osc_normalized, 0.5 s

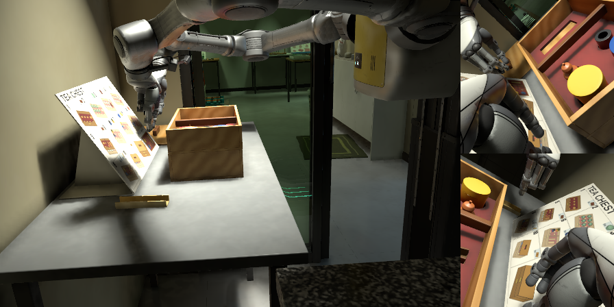R 724 -238 153, 3 9 -100, 34 93 9, 19, tips 16 33 134, 26 68 136, 7 68 135, -11 43 71. L 693 25 163, 12 3 -99, 2 100 3, 5, tips 16 -35 134, 17 -66 136, 7 -47 81, -11 -43 71. Base. Camera 489 986 372, 0 -95 -30, -100 1 -5

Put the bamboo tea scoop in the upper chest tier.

[0.000, 0.002, 0.001, 0.000, 0.000, 0.000, 0.63, 0.000, 0.000, 0.000, 0.000, 0.000, 0.000, 0.000, 0.000, 0.000, 0.000, 0.000, 0.000, 0.088, 0.696, -0.212, -0.135, 0.143, -0.045, 0.90, 0.000, 0.000, 0.000, 0.000, 0.000, 0.000, 0.000, 0.000, 0.000, 0.000, 0.000, 0.000, 0.000, 0.000, 0.000]
